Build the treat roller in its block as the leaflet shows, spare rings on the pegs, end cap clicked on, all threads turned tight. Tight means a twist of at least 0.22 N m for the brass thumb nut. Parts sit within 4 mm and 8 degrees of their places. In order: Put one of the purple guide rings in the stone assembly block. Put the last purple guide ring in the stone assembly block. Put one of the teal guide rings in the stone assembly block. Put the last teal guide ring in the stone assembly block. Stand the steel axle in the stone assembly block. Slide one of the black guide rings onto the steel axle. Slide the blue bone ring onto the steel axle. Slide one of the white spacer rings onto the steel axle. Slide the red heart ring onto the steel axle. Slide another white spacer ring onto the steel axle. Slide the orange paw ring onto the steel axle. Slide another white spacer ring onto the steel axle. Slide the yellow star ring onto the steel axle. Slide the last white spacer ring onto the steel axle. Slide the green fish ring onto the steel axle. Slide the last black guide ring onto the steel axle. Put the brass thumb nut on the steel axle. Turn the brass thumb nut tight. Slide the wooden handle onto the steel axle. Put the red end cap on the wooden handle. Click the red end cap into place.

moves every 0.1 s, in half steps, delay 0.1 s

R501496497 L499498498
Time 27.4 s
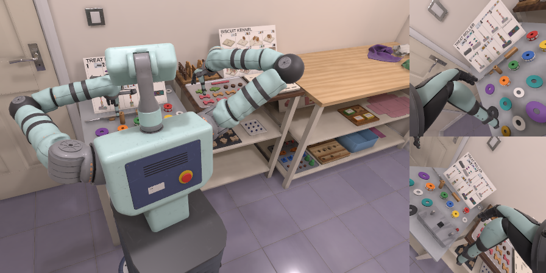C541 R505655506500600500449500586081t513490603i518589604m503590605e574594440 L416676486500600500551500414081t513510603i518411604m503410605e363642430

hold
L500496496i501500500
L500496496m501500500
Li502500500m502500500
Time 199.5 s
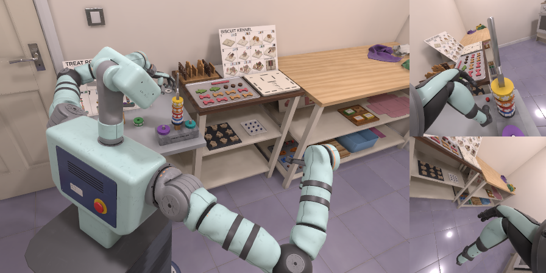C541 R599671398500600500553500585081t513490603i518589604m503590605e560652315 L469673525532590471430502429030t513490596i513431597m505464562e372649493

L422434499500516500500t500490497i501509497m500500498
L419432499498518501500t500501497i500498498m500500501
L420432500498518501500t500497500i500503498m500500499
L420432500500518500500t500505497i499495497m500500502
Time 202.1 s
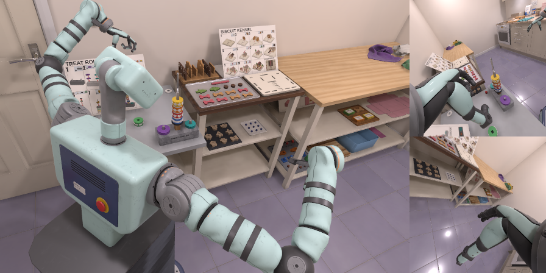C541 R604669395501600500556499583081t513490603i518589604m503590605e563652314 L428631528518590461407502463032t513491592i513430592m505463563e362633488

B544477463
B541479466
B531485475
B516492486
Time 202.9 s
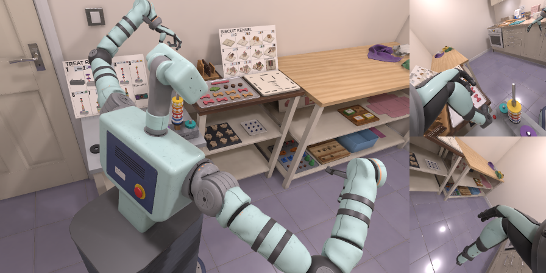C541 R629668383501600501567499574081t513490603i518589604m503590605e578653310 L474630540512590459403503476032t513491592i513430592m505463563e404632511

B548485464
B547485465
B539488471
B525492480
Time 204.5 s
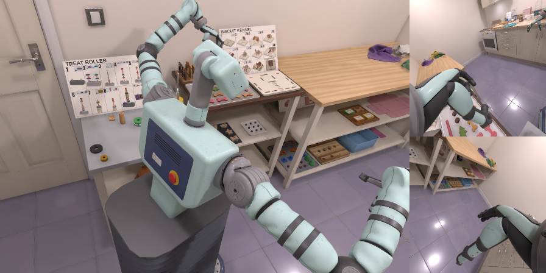C541 R652670376500600500576500565081t513490603i518589604m503590605e590652309 L519632552506590457401501488032t513491592i513430592m505463563e446633532

L456540528500474500500
L447550532499468498500e424484462
L450546530499470498500e439476463
L462540526501474502500e456486469
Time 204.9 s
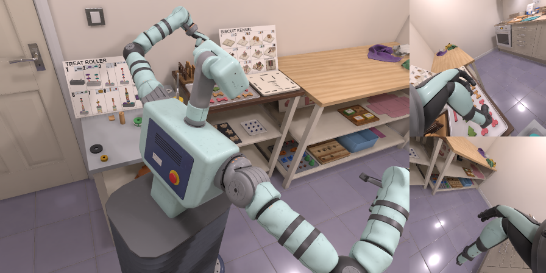C541 R652670376500600500576500565081t513490603i518589604m503590605e590652309 L510641558516590459405502468032t513491592i513430592m505463563e433631526

L469538522501476502500e466522484
L462544526500474500500e467558493
L448554533500468500500e464576492
L441556537500462500500
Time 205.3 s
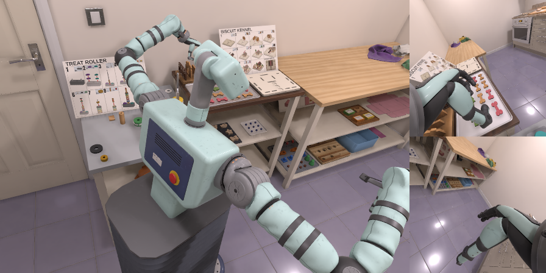C541 R653671376500600500576500565081t513490603i518589604m503590605e590652309 L503651565523590463413502450032t513491592i513430592m505463563e424635521

L441556537500462500500
L444556535500462500500
L448558538500462500500
L451558540500464500500
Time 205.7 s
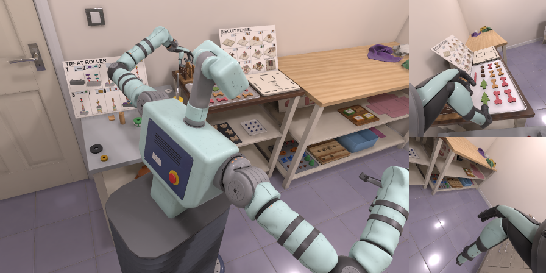C541 R652670376500600500576500565081t513490603i518589604m503590605e590652309 L490664573534590471432502427032t513491592i513430592m505463563e416650517

L455558543500464500500
L459558545500462500500
L460558547500462500500
L462556548501462502500
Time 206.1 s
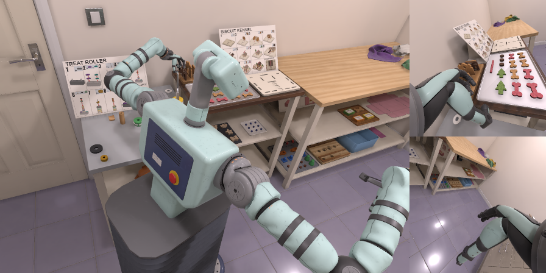C541 R652670376500600500576500565081t513490603i518589604m503590605e590652309 L480678584541589481455502411032t513491592i513430592m505463563e412658513

L466556551501462502500
L470558553500462500500
L472558554500462500500
L474558557500462500500
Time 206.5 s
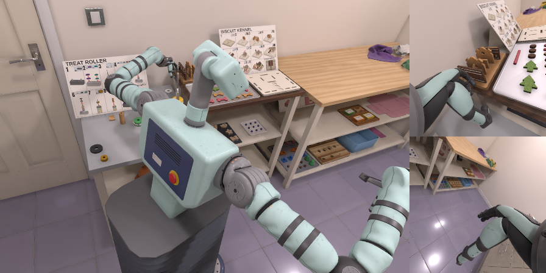C541 R652670376500600500576500565081t513490603i518589604m503590605e590652309 L473691596545589493482501402032t513491592i513430592m505463563e412662512

L474558557502462499500
L474556557503462501500
L474556557501462502500
L475556559500462500500
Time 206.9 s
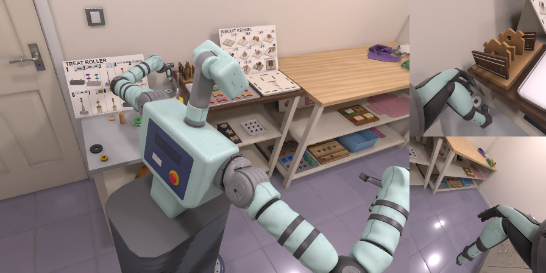C541 R652670376500600500576500565081t513490603i518589604m503590605e590652309 L467705609545589506511501401032t513491592i513430592m505463563e417666515

L477556558502462499500
L477562554502464499500
L480570550501466502500
L487566535501476502500
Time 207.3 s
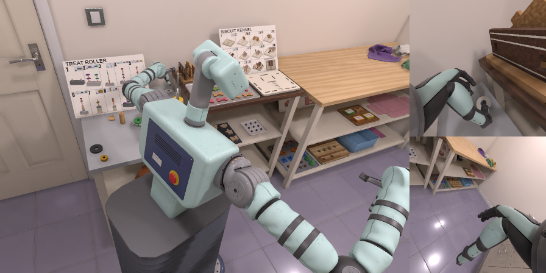C541 R652670376500600500576500565081t513490603i518589604m503590605e590652309 L461719622543589518537500407032t513491592i513430592m505463563e428673520

L495554516501488502500
L497532504
L499510498
hold
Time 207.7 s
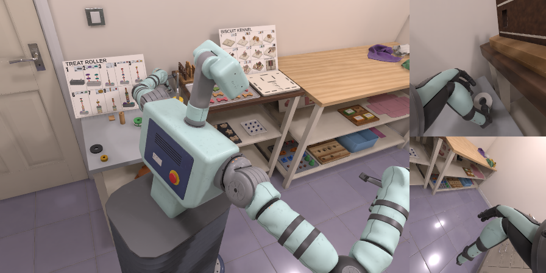C541 R652670376500600500576500565081t513490603i518589604m503590605e590652309 L460730625540589521545501411032t513491592i513430592m505463563e438678523

hold
L500496500
hold
L499500498
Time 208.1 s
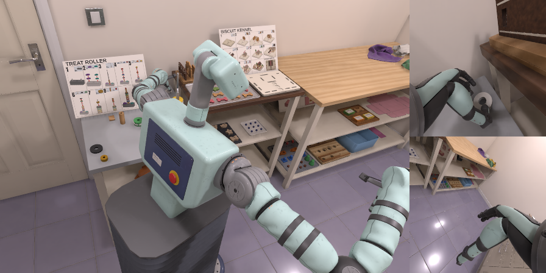C541 R652670376500600500576500565081t513490603i518589604m503590605e590652309 L460730625540589521545501411032t513491592i513430592m505463563e438679523

L500516500
L502530499
L502530499
L500524500
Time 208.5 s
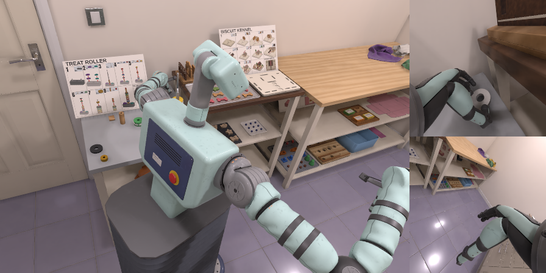C541 R652670376500600500576500565081t513490603i518589604m503590605e590652309 L460735625540589521545501411032t513491592i513430592m505463563e441680523

L499512498
hold
Lt499501500
hold
Lt499498499i500504499
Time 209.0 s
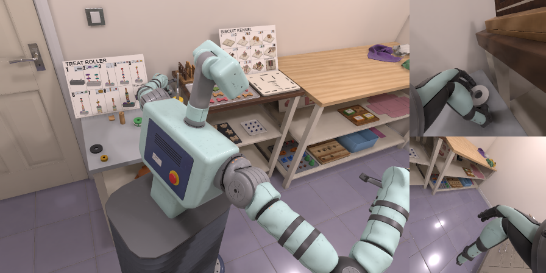C541 R652670376500600500576500565081t513490603i518589604m503590605e590652309 L460737625540589521545501411032t514491591i513430592m505463563e443681524

Lt499496499i500505499
hold
Lt500495500i501505500
Lt500497500i500501500
Li500502500m500500499
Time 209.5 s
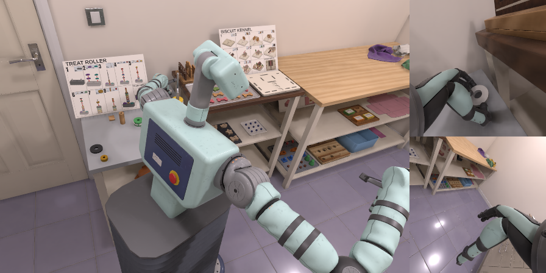C541 R652670376500600500576500565081t513490603i518589604m503590605e590652309 L461737625540589521545501411027t514488590i513434591m505463563e443681524

Li500502499m500500497
Li500503499
L499494498m500500497
L499484498t499497500m500500497
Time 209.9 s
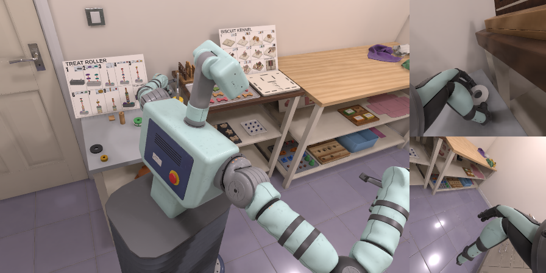C541 R652670376500600500576500565081t513490603i518589604m503590605e590652309 L460737625540589521545501411026t514487591i513435591m505463560e443681524

L499472498
L499456498
L499442494502502499500
L501434486499508498500
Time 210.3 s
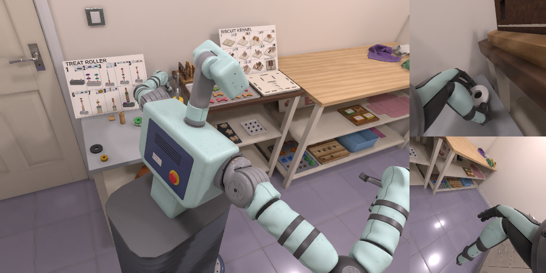C541 R652670376500600500576500565081t513490603i518589604m503590605e590652309 L461731625540589521545501411026t513487591i513435591m505463557e440679523

L503428476499514498500
L505420463500520500500
L509412454500524500500
L513410449499528498500
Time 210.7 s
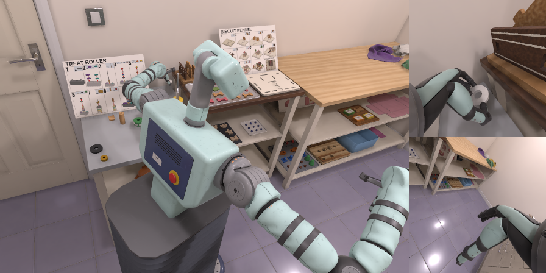C541 R652670376500600500576500565081t513490603i518589604m503590605e590652309 L462715619542589517534501406026t513487591i513435591m505463557e428673520

L521412447499530498500
L532418446499530498500
L544428444499532498500
L559440445499532498500
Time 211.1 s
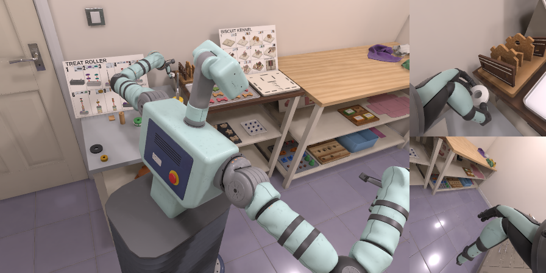C541 R652670376500600500576500565081t513490603i518589604m503590605e590652309 L468697608545589507513501401026t513487591i513435591m505463557e417663516

L570452448499532498500
L581464451499530498500
L586474453500530500500
L589480454500528500500
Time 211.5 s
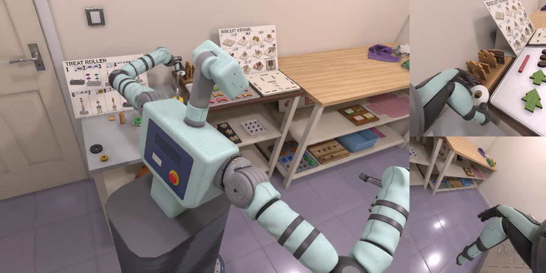C541 R652670376500600500576500565081t513490603i518589604m503590605e590652309 L485688597545589497490501400026t513487591i513435591m505463557e416658516

L590482455499528498500
L586482457499528498500t501497499m500500499e536504524
L579484461499524498500
L563488470499518498500
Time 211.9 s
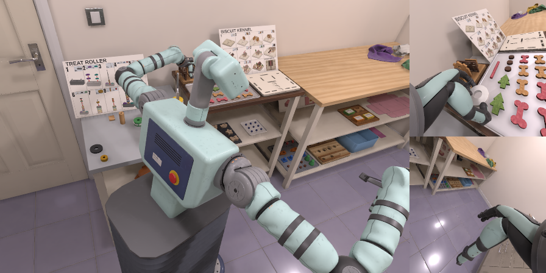C541 R652670376500600500576500565081t513490603i518589604m503590605e590652309 L504685587543589487470501405026t513487591i513435591m505463557e422657521

L543490479499514498500
L519494489
L503496496
hold
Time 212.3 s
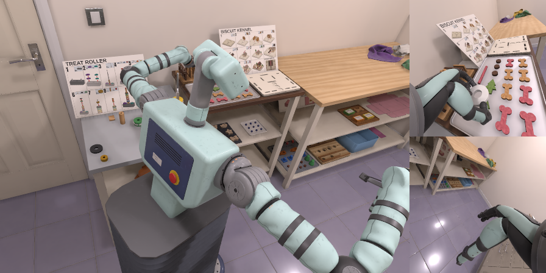C541 R652670376500600500576500565081t513490603i518589604m503590605e590652309 L512684584542589483463500407025t514486590i513434591m505463557e427657524

hold
hold
hold
L500496500
hold
